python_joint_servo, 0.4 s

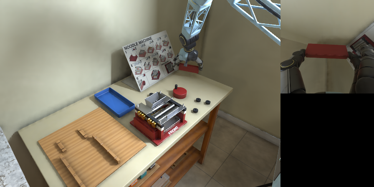R joints 14 59 -28 90 3 16 -39, 707 -522 89, 10 -47 -88, 98 20 1, 129, tips 0 -79 177, 30 106 171, 0 74 178, -30 107 170. Torso joints 647. Base. Camera 275 586 697, 50 -64 -59, -80 -60 -3
arm.servo_j([0.239, 1.031, -0.481, 1.573, 0.056, 0.272, -0.685])
arm.gripper.move(0.129)
arm.move_thumb(0.000, -0.079, 0.177)
arm.move_index(0.030, 0.106, 0.171)
arm.move_middle(0.000, 0.074, 0.178)
arm.move_ring(-0.030, 0.107, 0.170)
torso.move(0.647)
base.move(0.000, 0.000, 0.000)

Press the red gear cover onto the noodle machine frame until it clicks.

arm.servo_j([0.029, 0.958, -0.576, 1.729, 0.082, 0.296, -0.547])
arm.gripper.move(0.115)
arm.move_thumb(0.000, -0.057, 0.179)
arm.move_index(0.030, 0.098, 0.175)
arm.move_middle(0.000, 0.039, 0.180)
arm.move_ring(-0.030, 0.097, 0.175)
